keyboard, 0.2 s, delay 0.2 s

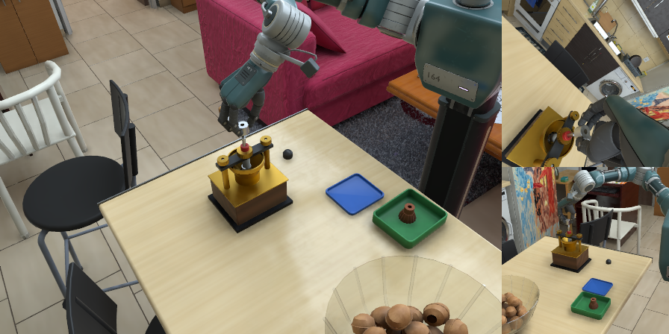R -53 563 750, -8 99 13, -84 1 -55, 16, tips 15 32 124, 24 63 125, 5 64 125, -10 43 56, -22 41 51. Camera 796, -5 67 74, 100 7 0

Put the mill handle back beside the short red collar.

> f3 x15
